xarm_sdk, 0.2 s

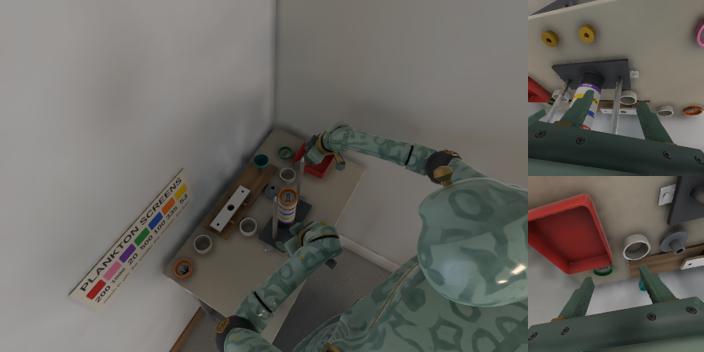R 627 -215 98, 49 22 -84, -41 91 0, 72. L 404 13 121, 54 2 -84, -3 100 1, 69. Base. Camera 116 291 1051, 46 -30 -83, -57 -82 -1
right.set_servo_cartesian([627.5, -214.8, 97.9, 179.9, 32.4, -156.0])
right.set_gripper_position(560)
left.set_servo_cartesian([404.0, 13.3, 120.6, 179.6, 32.6, -178.3])
left.set_gripper_position(532)
base.move(0.0, 0.0, 0.0)

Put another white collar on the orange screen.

right.set_servo_cartesian([627.6, -214.4, 97.6, 179.9, 32.4, -156.0])
left.set_servo_cartesian([418.2, 60.6, 111.2, 179.5, 31.9, -187.9])
base.move(-0.1, 0.1, 0.0)
